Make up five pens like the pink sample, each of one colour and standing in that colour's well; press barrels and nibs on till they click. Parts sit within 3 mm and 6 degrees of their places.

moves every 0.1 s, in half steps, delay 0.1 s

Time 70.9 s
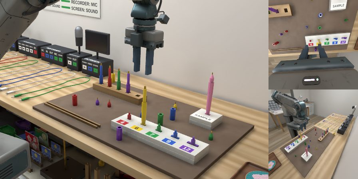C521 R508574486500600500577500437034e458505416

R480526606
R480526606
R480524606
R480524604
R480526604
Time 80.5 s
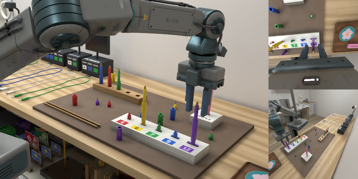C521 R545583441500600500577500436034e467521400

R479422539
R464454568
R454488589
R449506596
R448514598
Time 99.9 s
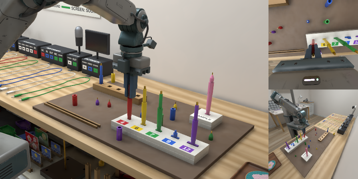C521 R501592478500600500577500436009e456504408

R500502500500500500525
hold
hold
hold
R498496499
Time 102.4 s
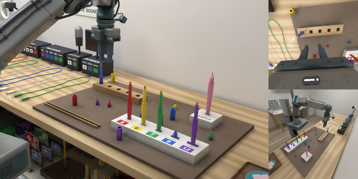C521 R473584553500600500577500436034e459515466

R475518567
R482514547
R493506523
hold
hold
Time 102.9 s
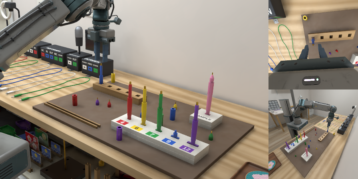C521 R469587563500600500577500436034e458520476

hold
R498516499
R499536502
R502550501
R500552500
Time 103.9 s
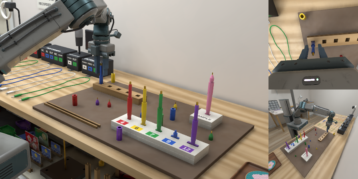C521 R469602563500600500577500436034e461526477

hold
hold
R500498500500500500466
hold
hold
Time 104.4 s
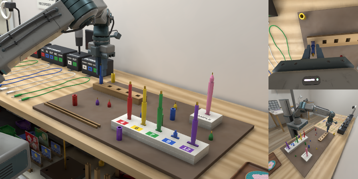C521 R469602563500600500577500436009e461526477

hold
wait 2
R500476500e490484498
R501448498
R501418496
R507408488
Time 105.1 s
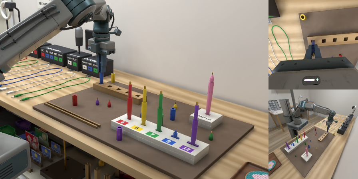C521 R469595563500600500577500436009e458521476

R524424460
R541454430
R555480412
R557492406
R555496405
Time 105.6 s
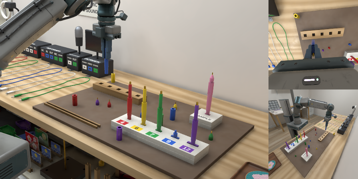C521 R478581548500600500577500436009e461513460

R555496405
R555496405
R556496408
R556496408e498486431
R555496405e495488434
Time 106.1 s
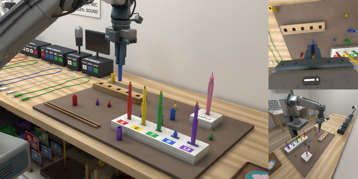C521 R493580523500600500577500436009e462508439

R555496405e495490434
R557496406
R556496408
R554496407
R554496407
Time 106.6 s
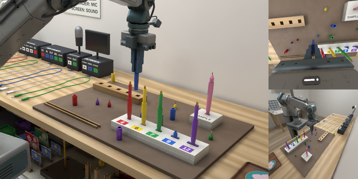C521 R508579498500600500577500436009e461507423

R557496406
R557496406500500500500
R556496408
R554498407
R554502407
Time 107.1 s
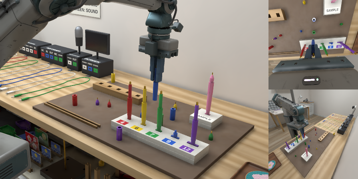C521 R523578473500600500577500436009e461510410

R552518413
R546534423
R534538442
R522530463
R511518483
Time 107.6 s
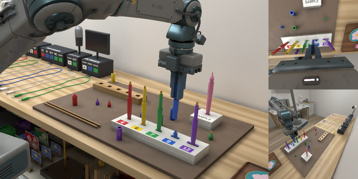C521 R535585454500600500577500436009e464516402

hold
R500500500
hold
hold
hold
hold
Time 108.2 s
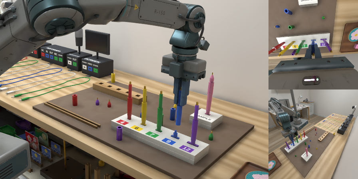C521 R536586452500600500577500436009e464517402

R498500499
R496504494
R495506492
R495506492
R494506493
R495508496
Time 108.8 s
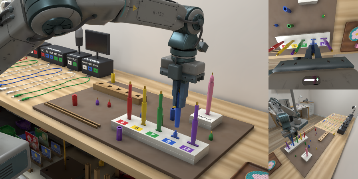C521 R534587451500600500577500436009e463516400

R497508497
R501510498
R501512498
R500512500
R497508501
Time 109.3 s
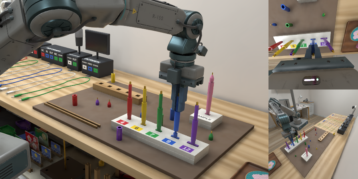C521 R534590450500600500577500436009e463517399

R498506499
R500504500
hold
hold
R500512500
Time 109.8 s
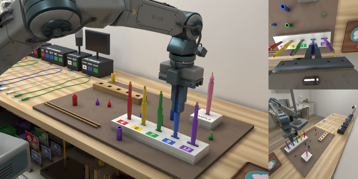C521 R534590450500600500577500436009e463517399

R500520500
R500524500
R500528500
hold
hold
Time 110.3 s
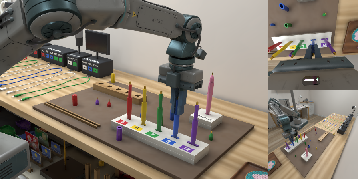C521 R534592450501600500577499436009e464518399

R501512498
R501508498
R501506498
R500504500500500500525
hold
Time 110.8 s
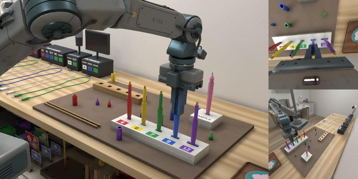C521 R534592450500600500577500436026e464518399

R500502500
hold
R500496500
R500476500
R500452500
R497424501
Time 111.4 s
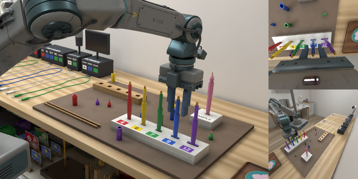C521 R534589450500600500577500436034e463516399

R491410507e478464519
R469424527
R441452548
R426484560
R420502564
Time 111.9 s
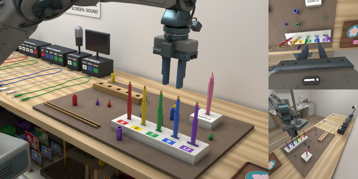C521 R526572457501600500577500436034e455506403

R418512565
R417512567
R417512567
R418514565
R418516565
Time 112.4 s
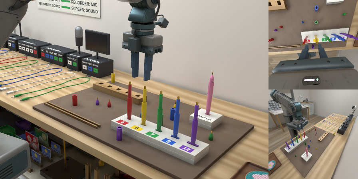C521 R504575475501600500577499436034e448498408

R420518566
R423530563
R424540561
R426546560
R428548561
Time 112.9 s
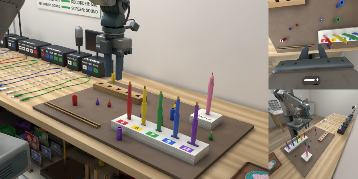C521 R483583491500600500577500437034e447495417

R428548561
R428548561
R427548558500500500500
R427548558
R430546557
